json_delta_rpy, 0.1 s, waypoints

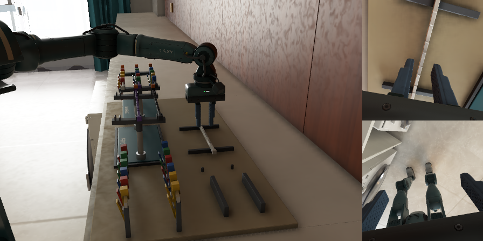R 395 -133 258, 0 0 -100, 0 -100 0, 110. L 353 668 71, 0 0 -100, -72 -70 0, 28. Base. Camera 878 -189 481, -54 75 -37, 82 58 -2

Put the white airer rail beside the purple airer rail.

{"right": {"position": {"x": -0.1, "y": 0.1, "z": 0.0}}, "left": {"position": {"x": 1.4, "y": -0.6, "z": -25.5}, "rotation": {"roll": 0.0, "pitch": -0.4, "yaw": 0.0}}, "base": {"forward": 0.0, "left": -0.1, "turn_left": 0.0}}
